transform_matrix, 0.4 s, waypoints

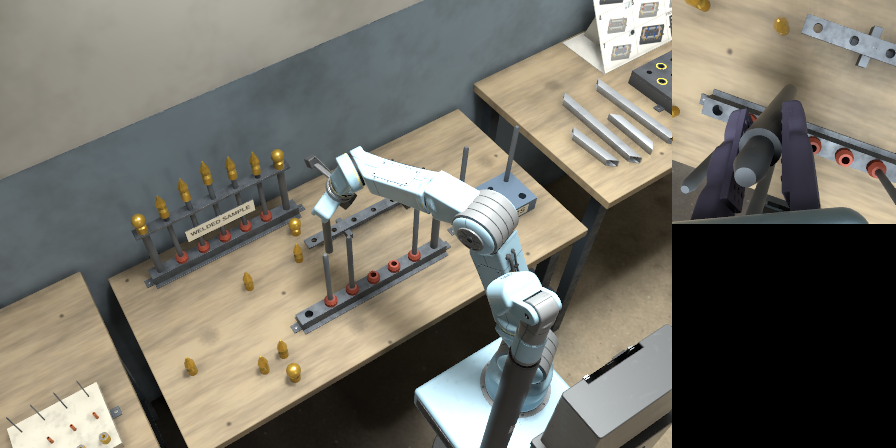R 572 211 282, 41 23 -88, 50 -87 0, 20. Base. Camera -380 672 1562, 55 -28 -79, -52 -85 -6
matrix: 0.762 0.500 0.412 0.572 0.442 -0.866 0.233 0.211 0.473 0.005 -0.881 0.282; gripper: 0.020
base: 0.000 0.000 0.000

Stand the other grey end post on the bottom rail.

matrix: 0.802 0.423 0.422 0.464 0.374 -0.906 0.198 0.322 0.466 -0.001 -0.885 0.243; gripper: 0.000
